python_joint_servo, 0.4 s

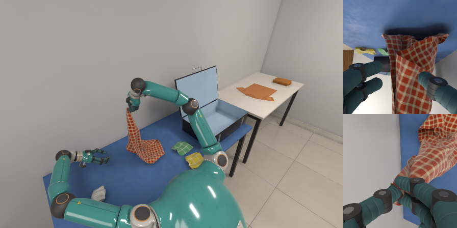R joints 165 41 -88 60 -79 96 53, 579 -21 495, 58 -1 -81, -81 -1 -58, 0, tips 0 -6 145, 12 2 146, -12 4 147. L joints 113 72 -82 64 -21 80 3, 606 192 207, -8 -85 -52, 99 -11 2, 43, tips 0 31 145, 12 -29 146, -12 -29 146. Torso joints 366. Base. Camera -222 329 1011, 64 -53 -56, -65 -76 -1
right.servo_j([2.883, 0.709, -1.538, 1.050, -1.376, 1.674, 0.925])
right.gripper.move(0.000)
right.move_thumb(0.000, -0.006, 0.145)
right.move_index(0.012, 0.002, 0.146)
right.move_middle(-0.012, 0.004, 0.147)
left.servo_j([1.967, 1.263, -1.431, 1.111, -0.372, 1.399, 0.054])
left.gripper.move(0.043)
left.move_thumb(0.000, 0.031, 0.145)
left.move_index(0.012, -0.029, 0.146)
left.move_middle(-0.012, -0.029, 0.146)
torso.move(0.366)
base.move(0.000, 0.000, 0.000)

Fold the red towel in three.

right.servo_j([2.903, 0.732, -1.445, 1.219, -1.397, 1.730, 1.090])
right.move_thumb(0.000, 0.024, 0.124)
right.move_index(0.012, -0.024, 0.131)
right.move_middle(-0.012, -0.023, 0.131)
left.servo_j([2.040, 1.135, -1.452, 0.935, -0.445, 1.567, 0.009])
left.gripper.move(0.044)
left.move_index(0.012, -0.030, 0.146)
left.move_middle(-0.012, -0.030, 0.146)
